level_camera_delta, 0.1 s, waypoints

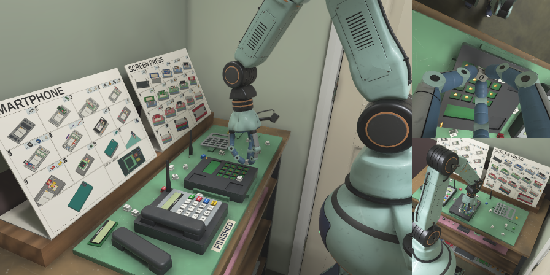R 132 441 825, 14 97 -18, -49 -9 -87, 13, tips 0 -15 146, 13 7 146, -12 7 147. Base. Camera 526, 1 41 91, 100 -2 0

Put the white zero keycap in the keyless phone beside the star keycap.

R482510479490491497487t500501499i497499499m503498498 B499500500
